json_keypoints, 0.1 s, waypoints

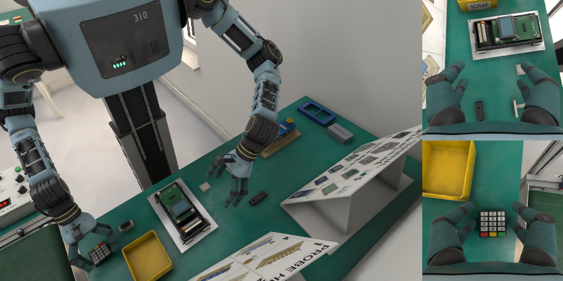R 318 -325 29, 55 6 -83, 10 -99 0, 60, tips 19 -38 131, 19 38 131, -19 39 131, -19 -39 131. L 401 48 101, -9 -54 -84, -99 17 0, 93, tips 19 55 131, 19 -54 131, -19 -55 131, -19 54 131. Base. Camera 726 -189 741, -57 37 -73, 60 80 -6
{"right": {"points": [251.7, -331.8, 128.7, 314.1, -285.1, 29.0, 322.3, -365.0, 29.1], "thumb": [18.6, -38.3, 131.0], "index": [18.6, 38.2, 131.1], "middle": [-18.6, 38.6, 130.9], "ring": [-18.6, -38.7, 131.2]}, "left": {"points": [412.3, 112.3, 201.6, 345.9, 57.3, 101.0, 456.9, 38.2, 101.1], "thumb": [18.5, 54.5, 130.9], "index": [18.6, -54.3, 131.3], "middle": [-18.6, -54.7, 131.2], "ring": [-18.6, 54.4, 130.9]}, "base": [0.0, 0.0, 0.000]}

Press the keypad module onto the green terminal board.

{"right": {"points": [251.7, -331.9, 128.2, 314.6, -290.3, 28.4, 321.7, -360.3, 28.6], "thumb": [18.6, -33.8, 131.0], "index": [18.6, 32.7, 131.1], "middle": [-18.6, 33.1, 130.9], "ring": [-18.6, -33.2, 131.2]}, "left": {"points": [412.1, 113.3, 202.2, 346.0, 58.0, 101.6, 456.6, 39.3, 101.8], "thumb": [18.5, 55.0, 130.9], "index": [18.6, -54.4, 131.2], "middle": [-18.6, -54.9, 131.2], "ring": [-18.6, 54.2, 130.9]}, "base": [0.3, 0.2, 0.000]}
